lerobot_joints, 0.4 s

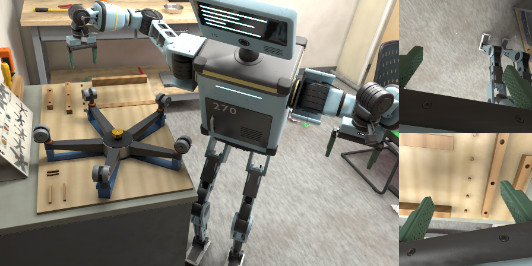R joints 102 134 -71 97 -81 99 -93, 86 -709 213, 0 0 -100, 85 -53 0, 90. L joints 147 87 -88 130 -65 115 -132, 297 398 275, 0 0 -100, 0 -100 0, 110. Torso joints 432. Base. Camera 1271 242 930, -77 -25 -58, -37 92 9
{"right_j1.pos": 102.1, "right_j2.pos": 133.5, "right_j3.pos": -71.1, "right_j4.pos": 96.8, "right_j5.pos": -80.5, "right_j6.pos": 99.1, "right_j7.pos": -92.9, "right_grip.pos": 82, "left_j1.pos": 147.1, "left_j2.pos": 87.2, "left_j3.pos": -88.4, "left_j4.pos": 129.5, "left_j5.pos": -64.9, "left_j6.pos": 114.9, "left_j7.pos": -131.9, "left_grip.pos": 100, "t1.pos": 431.8, "forward.pos": 0.0, "left.pos": 0.0, "turn_left.pos": 0.0}

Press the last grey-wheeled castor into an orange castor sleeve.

{"done": true}
